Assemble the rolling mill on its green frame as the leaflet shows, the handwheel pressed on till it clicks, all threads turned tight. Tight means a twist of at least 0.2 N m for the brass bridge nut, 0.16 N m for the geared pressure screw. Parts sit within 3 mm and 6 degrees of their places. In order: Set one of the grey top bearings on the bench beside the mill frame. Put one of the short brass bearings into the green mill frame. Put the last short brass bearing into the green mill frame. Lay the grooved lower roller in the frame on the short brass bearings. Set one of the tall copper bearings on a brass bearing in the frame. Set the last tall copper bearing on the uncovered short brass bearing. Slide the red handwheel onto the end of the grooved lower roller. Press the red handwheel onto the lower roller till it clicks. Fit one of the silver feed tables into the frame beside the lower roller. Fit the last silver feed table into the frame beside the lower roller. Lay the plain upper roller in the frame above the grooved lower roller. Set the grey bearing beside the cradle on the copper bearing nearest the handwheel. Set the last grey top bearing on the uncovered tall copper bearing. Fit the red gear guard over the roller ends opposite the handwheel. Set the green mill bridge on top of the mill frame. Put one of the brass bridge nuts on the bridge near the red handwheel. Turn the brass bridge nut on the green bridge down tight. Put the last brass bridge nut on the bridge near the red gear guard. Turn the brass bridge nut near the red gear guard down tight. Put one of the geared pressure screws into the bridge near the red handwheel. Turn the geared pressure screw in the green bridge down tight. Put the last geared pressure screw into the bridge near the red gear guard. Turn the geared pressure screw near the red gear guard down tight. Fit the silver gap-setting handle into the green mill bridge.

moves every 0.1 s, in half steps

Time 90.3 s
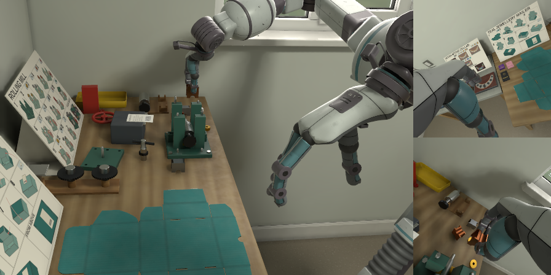C527 R490639623499600501484499599022t522537653i534579654m509579655e592557654 L546590400500600499594500535119t521513652i530370654m506370654e666510347

R481474424
R483480435
R488486447
R493498461
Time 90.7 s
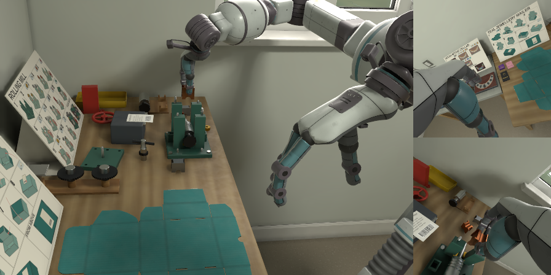C527 R486636610499600500484500599022t522537653i534579654m509579655e583571653 L546590400500600499594500534119t521513652i530370654m506370654e666510347

R496506477500500500500
R498506491
R500502497
hold
hold
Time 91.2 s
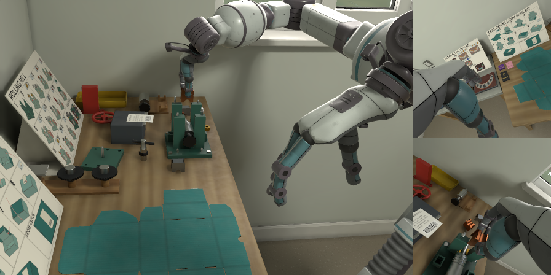C527 R486637608499600500485500599022t522537653i534579654m509579655e580575652 L546590400500600499594500534119t521513652i530370654m506370654e666510347

R499500498
R497504497502500499500
R499506496
R500508497
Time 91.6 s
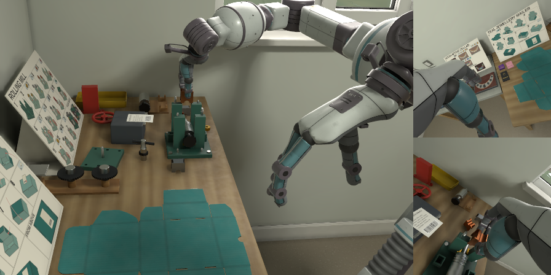C527 R486638607499600501485499599022t522537653i534579654m509579655e579577652 L546590400500600499594500534119t521513652i530370654m506370654e666510347

R500506500
R500504500
R500504500
R500504500
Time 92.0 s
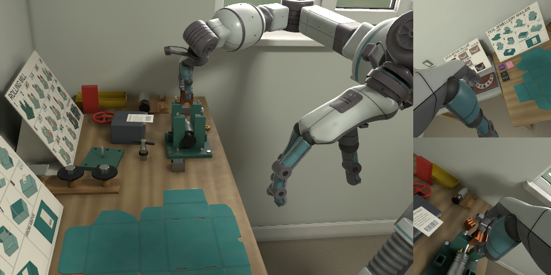C527 R486639607500600501485499599022t522537653i534579654m509579655e579577652 L546590400500600499594500534119t521513652i530370654m506370654e666510347

R500504500
R500504500t502516495m499490496
hold
R500500500
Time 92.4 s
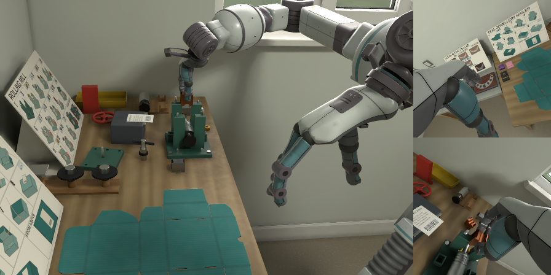C527 R486641607500600501484499599022t522537653i534579654m509579654e579577652 L546590400500600499594500534119t521513652i530370654m506370654e666510347

hold
hold
R500506500
R500516500
R500524500
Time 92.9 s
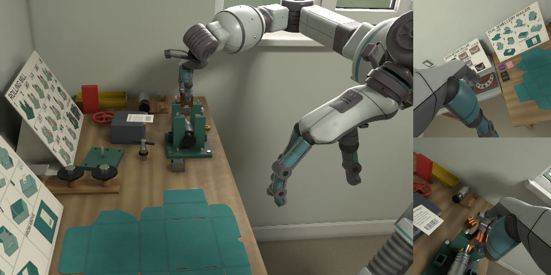C527 R486642607500600501484499599022t522537653i534579654m509579654e579577652 L546590400500600500594500534119t521513652i530370654m506370654e666510347

R500528500
R499534498
R499538498
R500538500
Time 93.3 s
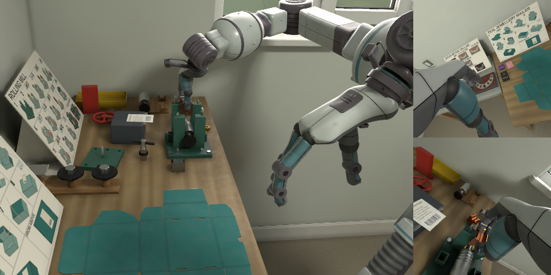C527 R486650607500600501484499599022t522537653i534579654m509579654e578579651 L546590400500600499594500534119t521513652i530370654m506370654e666510347

R500536500
R500532500
R500526500
R499518498
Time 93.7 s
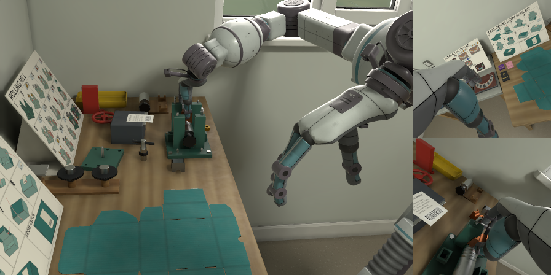C527 R486657607500600501484499599022t522537653i534579654m509579654e577581651 L546590400500600499594500534119t521513652i530370654m506370654e666510347

R499512498
R500506500
R500504500
hold
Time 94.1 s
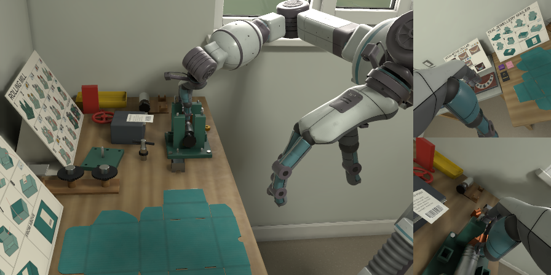C527 R486659607500600501484499599022t522537653i534579654m509579654e577582651 L546590400500600499594500534119t521513652i530370654m506370654e666510347

hold
hold
Rt501508498i499496499m500495498
Rt499500500i500499500m500499500
Rt500499500i500501500m500501500
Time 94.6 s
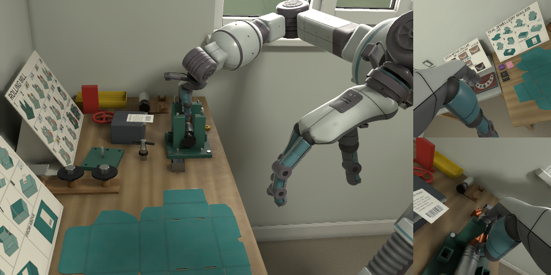C527 R486660607499600501484499599023t521536653i533580654m509579655e577582651 L546590400500600499594500534119t521513652i530370654m506370654e666510347

hold
Rt500500499i500501500m500501500
R500498500t500499500i500501500m500501500
Rt500496500i500505500m500504500
Ri500504500
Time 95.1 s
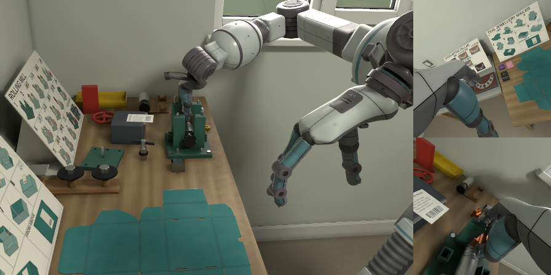C527 R486659607499600501484499599029t521533653i534582654m509582655e577582651 L546590400500600500594500534119t521513652i530370654m506370654e666510347

Rm500504500
hold
hold
R500498500
